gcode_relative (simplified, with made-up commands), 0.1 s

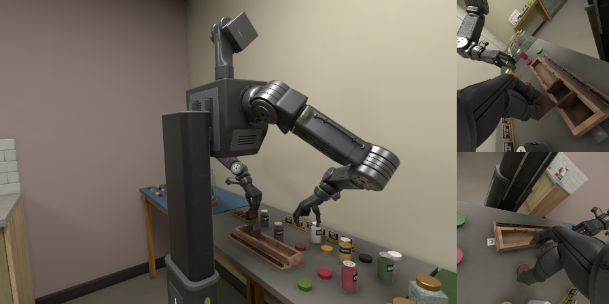R 326 -128 952, 0 0 -100, -67 74 0, 58, tips 13 4 105, 20 74 106, 5 75 105, -8 34 56, -18 33 50. L 281 143 948, 6 -5 -100, 2 100 -5, 0, tips 12 -33 104, 18 -45 105, 5 -44 105, -8 -34 48, -16 -29 51. Base. Camera -426 -726 1341, 55 83 -11, 83 -56 -3

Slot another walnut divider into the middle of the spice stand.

T2 G91 G1 X-7.8 Y-21.5 Z0.1 A0.1 B-0.5 C0.2 S0.0
